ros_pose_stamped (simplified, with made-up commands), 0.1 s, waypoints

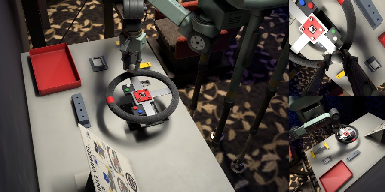R 575 80 1026, 1 0 -100, 73 -68 0, 32. Base. Camera 883 1000 1844, -26 -65 -71, -94 33 4
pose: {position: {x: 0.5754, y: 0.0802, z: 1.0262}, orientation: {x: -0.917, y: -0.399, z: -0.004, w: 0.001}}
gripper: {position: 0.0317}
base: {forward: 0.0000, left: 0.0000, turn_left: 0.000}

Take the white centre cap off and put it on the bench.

pose: {position: {x: 0.5781, y: 0.0341, z: 1.0261}, orientation: {x: -0.986, y: -0.168, z: 0.001, w: -0.001}}
gripper: {position: 0.0000}
base: {forward: 0.0002, left: 0.0001, turn_left: 0.000}
